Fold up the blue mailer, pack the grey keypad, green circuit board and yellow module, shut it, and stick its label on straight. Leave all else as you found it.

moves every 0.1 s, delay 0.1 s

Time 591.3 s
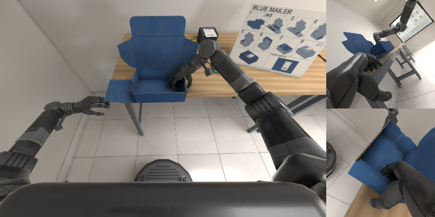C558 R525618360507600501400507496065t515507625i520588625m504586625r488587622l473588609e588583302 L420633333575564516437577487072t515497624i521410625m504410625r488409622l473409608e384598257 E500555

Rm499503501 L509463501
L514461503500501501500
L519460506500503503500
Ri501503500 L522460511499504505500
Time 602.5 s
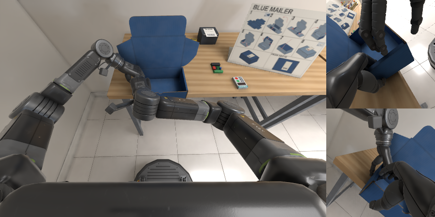C558 R472601336489592537474461589076t515500624i521589627m504594625r487594622l473594607e559593302 L465616360501600500400501497005t515460623i521440625m505440625r488438621l472441609e402578297 E500555

R536470515495504499500i500510499m500504500l500504498 L501498510
R551473522493506498500t500496500i499510499m500505500r500505500l500504498e532480509 L501498518
R562476526491507498500t500496499i499507499m500505500r500504500l500504498e546471509 L501499522
R568480526490506498500t500496499i500505499m500505500r500505500l499505497e551473503 L501499524
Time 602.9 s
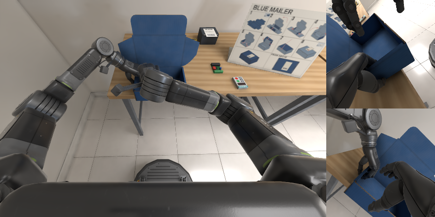C558 R485590342492595531478468592090t515494624i521599626m504599625r487600622l473598606e565588305 L465616364501600500400501497005t515460623i521440625m505440625r488438621l472441609e405578299 E500555

R568485523490505498500t500495499i500505499m500505500r500505500l499505497e550481495 L501498525
R567491519490503498500 L501498525500501501500
R566495515490502498500 L500498524
R566498512491501498500 L500499520
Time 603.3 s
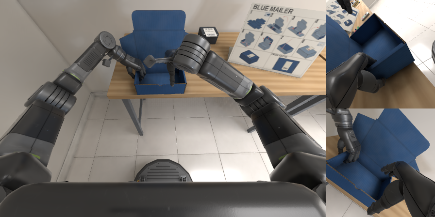C558 R511584350497598518483482597096t515488623i521605624m504606625r487606622l472601604e584579304 L465616373500600500400500498005t515460623i521440625m505440625r488438621l472441609e414574305 E500555

R566498511491500498500 L500498518
R562499509491500498500 L500498512t501495498i500503499m500502499
R555499508492500498500 L500498506t500499500i500500501m500501500
R540499505495500499500 Lt500501500i500499500m500499500r500499500l500499500
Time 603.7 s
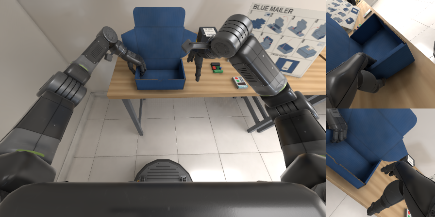C558 R536584355499600505483495598096t515488623i521604625m504606625r487606622l472602604e601577296 L464615381500600500400500498005t515461623i521440625m505440625r488438621l472441609e423569310 E500555

R520498502 Lt500501500i500498500m500498500r500498500l500498500
R504499500 Lt500502500i500498500m500497500r500497500l500497500
Lt500502500i500497500m500497500r500496500l500496500
Lt500510501i500492500m500492500r500491501l500491500
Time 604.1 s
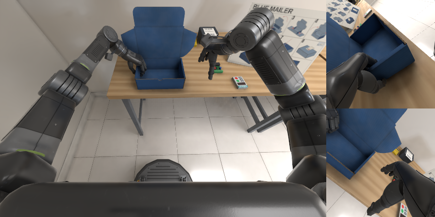C558 R547584356499600501483499599096t515488623i521604625m504606625r487606622l472602604e606575292 L464615382500600500400500498010t515463623i521438626m505438625r488436621l472439609e423568310 E500555

Lt500511501l500491500
Lt500509501r500496501l500493500
Lt500505500r500501500
hold
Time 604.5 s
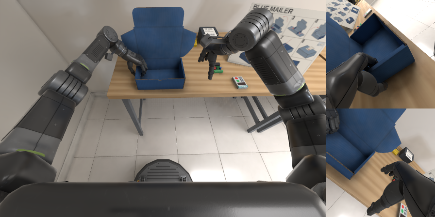C558 R547584356500600501483499599096t515488623i521604625m504606625r487606622l472602604e606575292 L464615382500600500400500498028t515473624i522430626m505430625r488427622l473429609e423568310 E500555

hold
Lt500501500
hold
R498499499
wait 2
